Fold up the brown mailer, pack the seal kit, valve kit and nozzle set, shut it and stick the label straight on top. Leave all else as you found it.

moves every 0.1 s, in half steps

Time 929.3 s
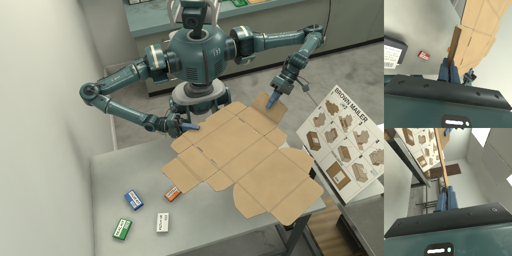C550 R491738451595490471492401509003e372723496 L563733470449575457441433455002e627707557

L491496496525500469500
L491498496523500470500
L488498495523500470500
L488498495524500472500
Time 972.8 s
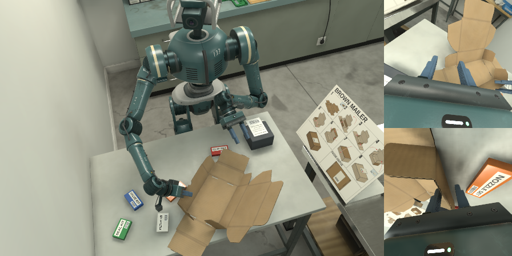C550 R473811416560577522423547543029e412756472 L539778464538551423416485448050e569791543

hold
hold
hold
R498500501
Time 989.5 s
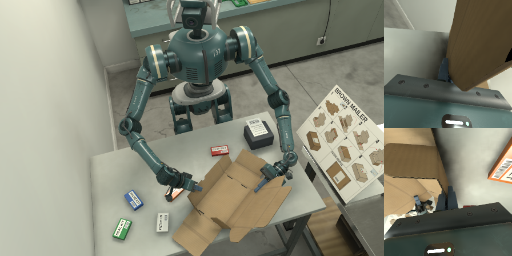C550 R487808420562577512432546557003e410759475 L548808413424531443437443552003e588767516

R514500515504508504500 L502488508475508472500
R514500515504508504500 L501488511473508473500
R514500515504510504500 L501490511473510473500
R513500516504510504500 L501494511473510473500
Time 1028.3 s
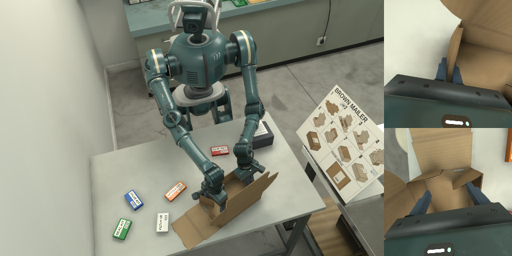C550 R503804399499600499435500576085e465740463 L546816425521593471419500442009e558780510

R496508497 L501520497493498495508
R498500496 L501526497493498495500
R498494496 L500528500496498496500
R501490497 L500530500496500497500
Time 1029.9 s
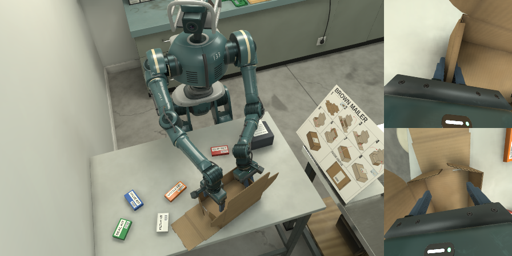C550 R502802400501600499436501576086e461740462 L545819424521592467418498443016e558781511

L508552503
L508552503
L508552503
hold
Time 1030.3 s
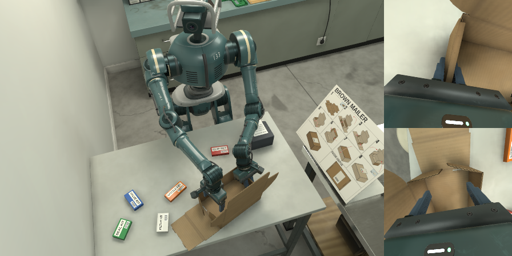C550 R502802400501600499436501576086e461740462 L545819424520592467418498443016e558781511

hold
hold
R499484498 L508536503
R496468502 L508522503
R496474500 L509508500
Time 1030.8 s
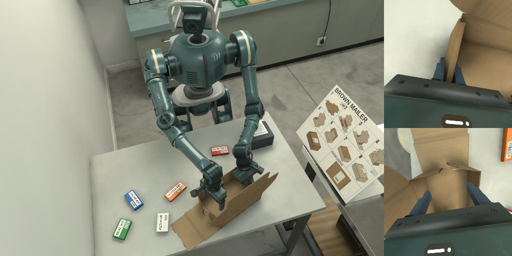C550 R502798400501600499436501576086e458739461 L545819424520592468418498443017e558781511

R498492501 L507496501
L504498500
L503502501
hold
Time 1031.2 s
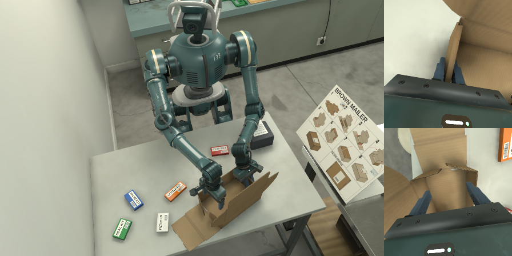C550 R501797400501600499436501577086e456739461 L546817424524591466419500442016e559782512

L503506501498500496484
hold
hold
hold
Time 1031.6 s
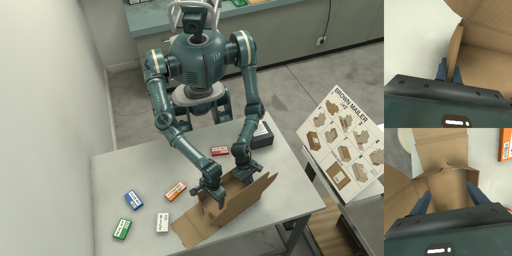C550 R501797400501600499436501576086e457739461 L546817424524591466418500442009e559782512

hold
hold
R500498500498500501460 L504506500
R495486512494498501460 L513500495495502503500
R487470522489496501460 L522494491492508506500
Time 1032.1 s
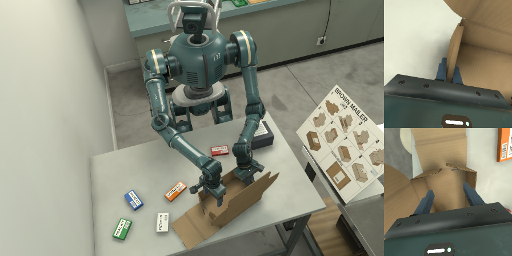C550 R501796401500600497435503576071e453739460 L546817424524591465418499442009e560782512

R489466532487502502462 L536492482489516510500
R505470540487512502500 L551494472491524513500
R524480544489518501477 L564496463494530514500
R534484541490522503500 L567498460495532512500
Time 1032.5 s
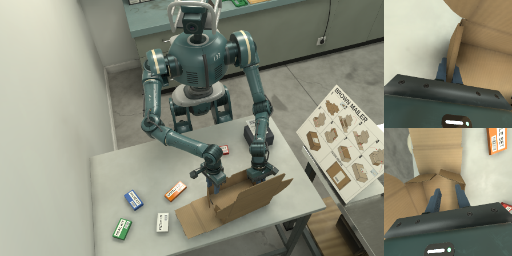C550 R502789409499599487440509580035e442740459 L557816418509590457410489457009e569781514

R531484549487518505487 L562504460496532509500
R523480563481510507500 L558510460496532506500
R502484566478500509493 L543510469499524503500
R479492556479488511500 L522508487
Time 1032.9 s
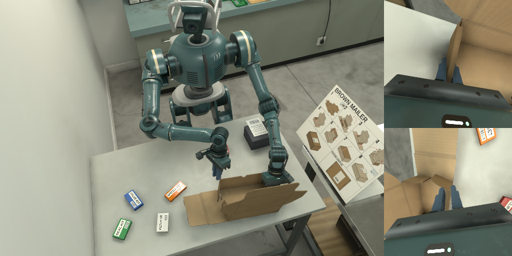C550 R506785421493596475446518582015e440740459 L568817410495590456404484478009e575774509

R467498541480482510496 L505508497499502498500
R466502531484482508500
R477504521492488506500
R489504510497494504500
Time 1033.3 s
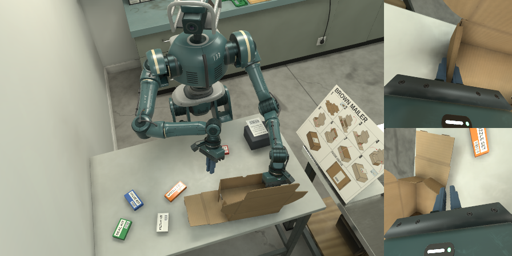C550 R500785429490592462436523573011e432741459 L569817410495590456403485479009e575773509

hold
hold
hold
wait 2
R503498496
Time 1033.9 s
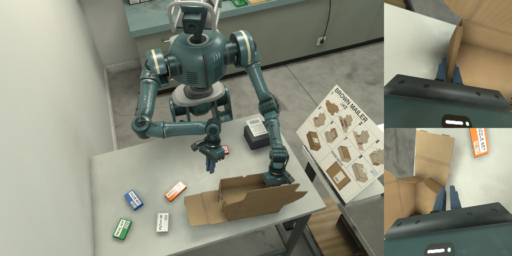C550 R500785429490592462435523573011e431741459 L569817410495590456403484479009e575773509

hold
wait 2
R500502500
R503504501502496499500
R505508506504492500500
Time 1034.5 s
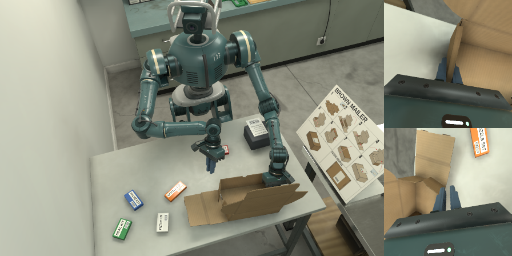C550 R500785428491592462435523572011e431741459 L569817410495590456403484479009e575773509

R511512512507486501500
R516518519511478499500
R521524523514474497500e500500500
R523528529516468496500e497496499
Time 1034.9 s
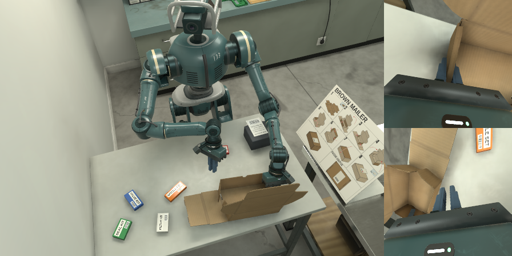C550 R503789432497595468425519563011e431742460 L569817410495590456403484479009e575773509

R527528536520464495500e497496499
R531530543521458494500e496498500
R531532549522454491500e496498500
R534530554524452486500e494498501
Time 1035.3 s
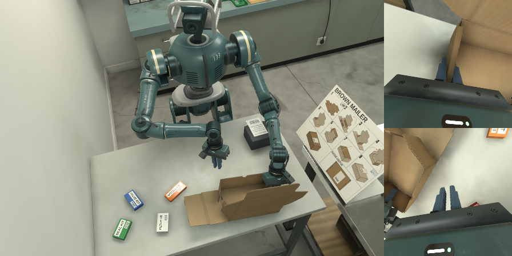C550 R510795441509598483410515540011e431741460 L569817410495590456403484479009e575773509

R537528560525450483500e496496500
R537526564525450478500e496498500
R539522568522450473500e491498500
R539516568522450469500e491496500
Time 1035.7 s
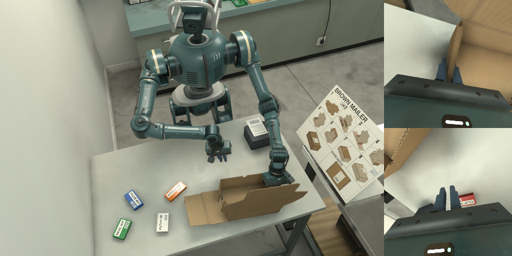C550 R518800455526596506404525509011e429740460 L569817410495590456403484479009e575773509

R540510567520452465500e496496500
R540504561516458461500e489496501
R539498554513464455500e489496501
R538494544510470453500e489496501
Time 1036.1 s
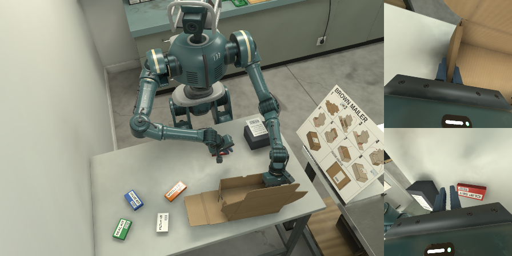C550 R526801468547584529416552484011e428739460 L569817410495590456403484479009e575773509

R539490529503476452500e489496501
R538490517495484451500e489496501
R534492501492494453500e489498501
R528494484485502456500e489496501
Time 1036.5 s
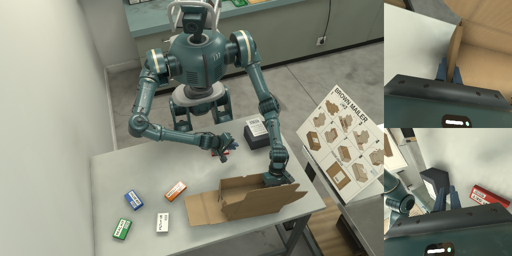C550 R534799472569564534442577474011e426739460 L569817410495590456403484479009e575773509

R523496466477510460500e487498502
R518500451470520463500e487498502
R510504439465528471500e486500503
R502502432462534479500
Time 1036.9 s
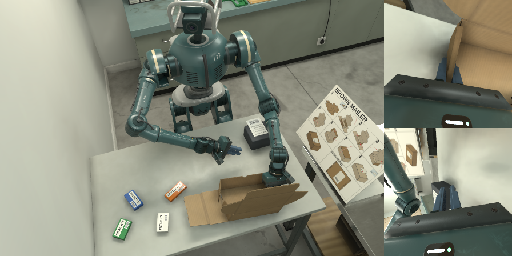C550 R537799464585550516458584465011e424738460 L569817410495590456403485479009e575773509

R493498432466538486500e487506505
R481496436469540491500e485508505
R470496437469542496500e485508505
R461500441470542502500e487506505
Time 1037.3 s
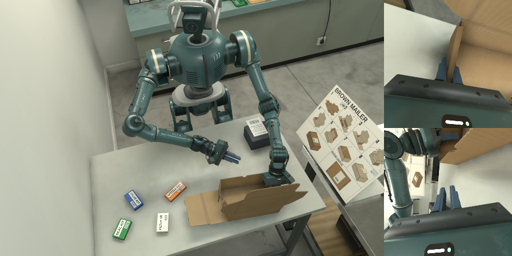C550 R534798449588541475453576456011e420739461 L569817410495590456403484479009e575773509

R451504444472542507500e487506505
R443508450473540514500e487506505
R435510455475538517500e489508505
R429512462479536520500e487504505
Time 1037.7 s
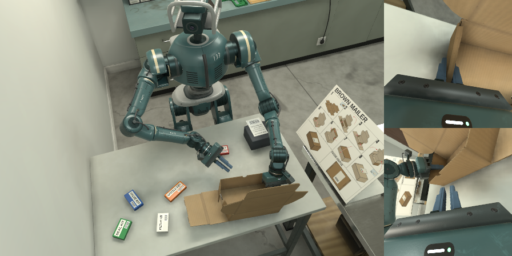C550 R521800438572540443434563459011e417741462 L569817410495590456403485479009e575773509

R427514470480534523500e489508505
R427512476484532526500e489508505
R428510482486528525500
R430510486488526526500
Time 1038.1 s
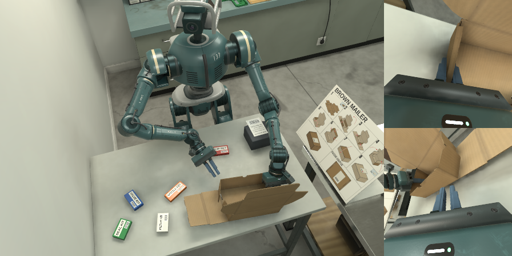C550 R505802433549543424416545470011e415742463 L569817410495590456403484479009e575773509

R435510490488524526500
R442506496492520524500
R447506498493518521500
R454504498495514521500
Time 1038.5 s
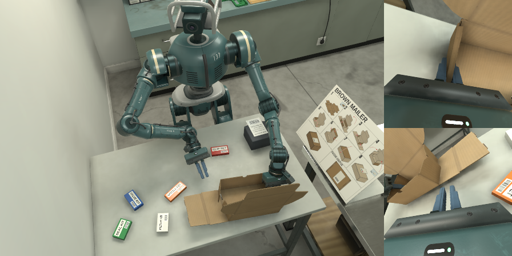C550 R492804432529544415405527482011e414742464 L569817410495590456403485479009e575773509

R461504502497512517500
R470500502497510513500e493506504
R479502502498506510500
R489502501498504505500
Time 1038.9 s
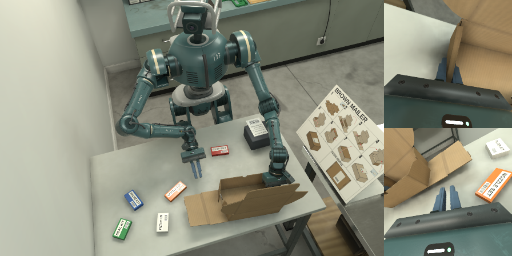C550 R486804433519545413402517488011e412743464 L569817410495590456403485479009e575773509

R496500500
hold
hold
hold
R503522487501500502489
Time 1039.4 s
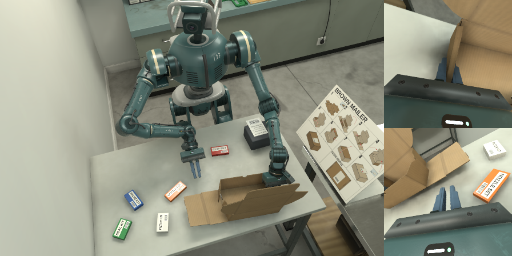C550 R485804433517545412402516489011e412743464 L569817410495590456403485479009e575773509

R505542475
R507554470
R507554470
R505548475
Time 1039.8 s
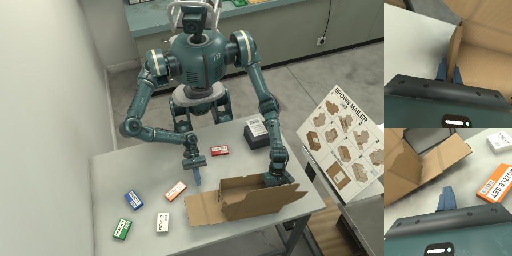C550 R486815427517545412402515489000e416748465 L569817410495590456403485479009e575773509

R504536480
R503520487
hold
hold
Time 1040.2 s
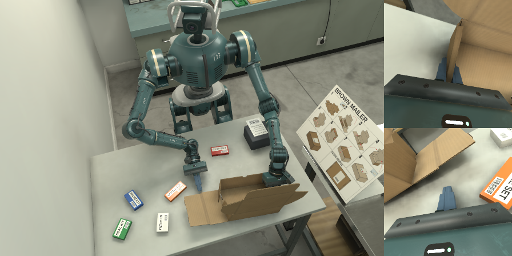C550 R486820424517545413402515489000e418750465 L569817410495590456403485479009e575773509

hold
hold
R503498476500498500500
R505496453
R509494437e511480490
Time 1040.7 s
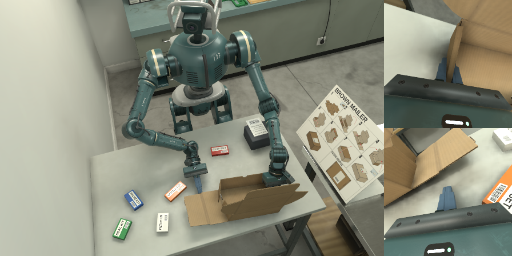C550 R487819419517545413402515488000e418749464 L569817410495590456403485479009e575773509

R513496437502498499500
R516496443
R514498457 L500508500498500501540
R508500476 L500508500498500501540
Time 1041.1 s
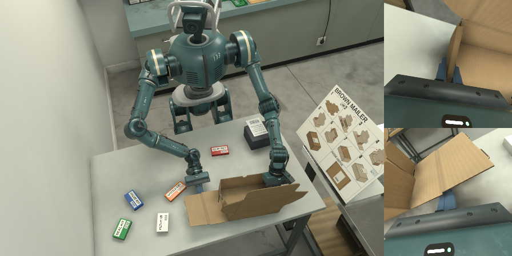C550 R489818409518546413402516488000e421747463 L569817410495590456403484479009e575773509

L501508502499500498540
L499508503499500498540
R500500500 L499508503500500500540
L499508503500500500540
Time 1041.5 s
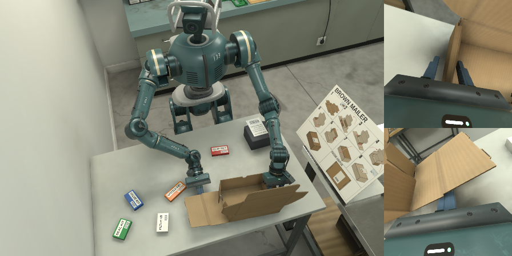C550 R490818407518546413402516487000e422747463 L569817410495589455403484480043e575773509

L499508503499500498538
hold
hold
hold
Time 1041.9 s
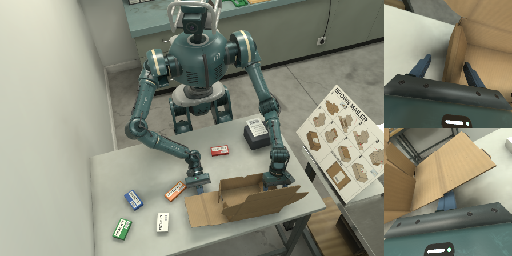C550 R490818407518546413402516487000e422747463 L569817410495589456403484480079e576773509

hold
hold
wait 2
L496508502499498498500
L493508504504498494500
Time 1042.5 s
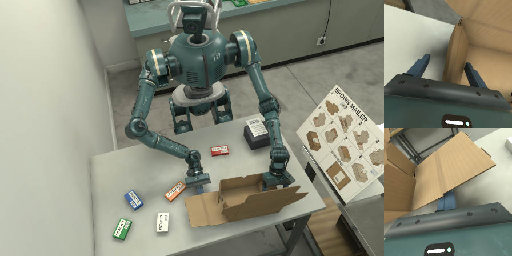C550 R490818407518546413402516487000e422747463 L569817410495590456403485480085e575773509

L487506505509498487500
L480504505513500482500
L479500506516500478500
L480498505516498478500
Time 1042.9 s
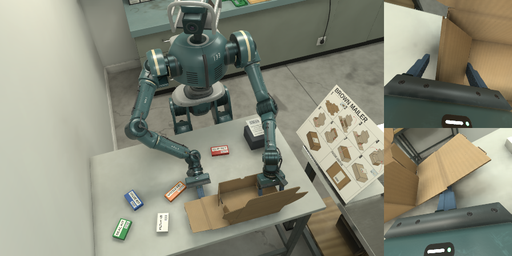C550 R490818407518546413402516487000e422747463 L566818411505593464402497479085e572770505

L480496505516498478500
L480496505516500478500
L483500506515500481500
L488514504510500488500
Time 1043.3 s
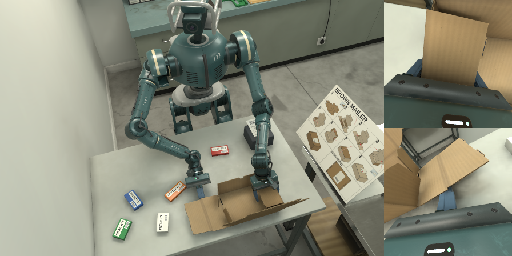C550 R490818407518546413402516488000e422747463 L562817412521595476404516479085e565765500

R500500500499500498523 L493532504
R502498499502506490500 L497540504
R502496499504510480500 L497540504
R504496498504514473500 L500536504504500498500
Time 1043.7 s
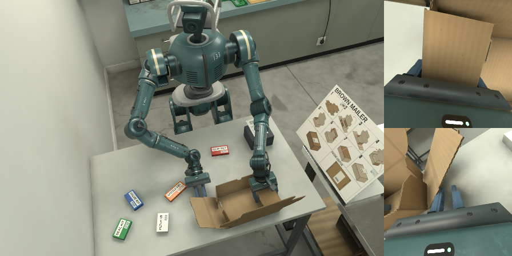C550 R490818407518545413403523491019e421748463 L562819412521595475404516479084e563765499

R507500496506516468500 L500536504
R507500496507516465500
R506498495507518465500
R504494494507518465500
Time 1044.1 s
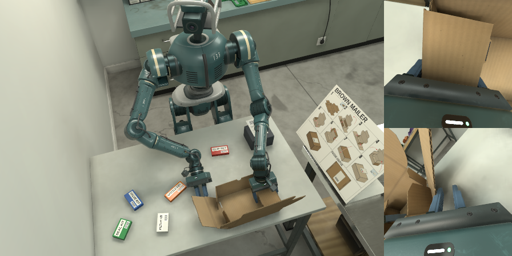C550 R491817407518545412413548506023e419752465 L562819411520595475403515479084e563764499

R504494496505518466500e496508504
R504494496505516466500
R509496495506516468500
R507494496508516467500
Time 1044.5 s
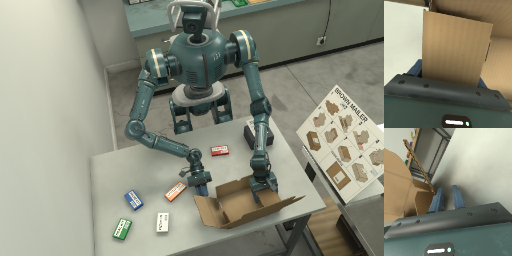C550 R492816407518543412428567518022e418754466 L562819411520595475403515479084e563764498

R509492495505516466503
R509488495504516464500
R511486495504516464512
R515484495505516466500
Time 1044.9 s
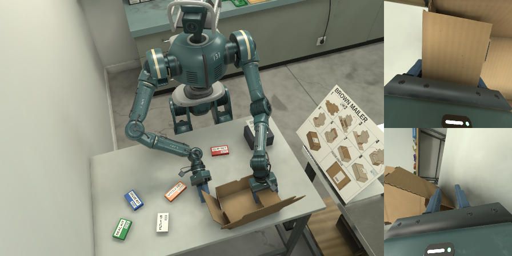C550 R493812406519541411451583528036e417758468 L561819411520595475403515479084e563764498

R520482495503516467517
R522478495503514470500
R522474495503512474520
R524468495503510479500e511496495
